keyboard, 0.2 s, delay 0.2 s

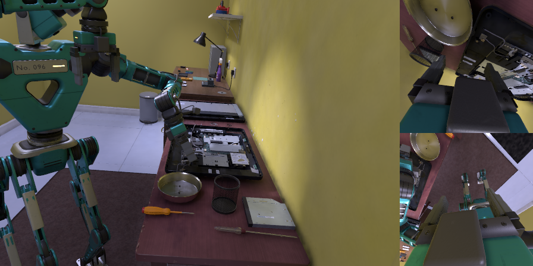R -273 166 743, 0 100 0, -71 0 -71, 94. L 2 440 860, 49 86 -13, -12 22 97, 94. Camera 549, 3 38 92, 100 -8 0

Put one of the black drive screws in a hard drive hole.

L> a11 f1 s26 i3 e11 l5
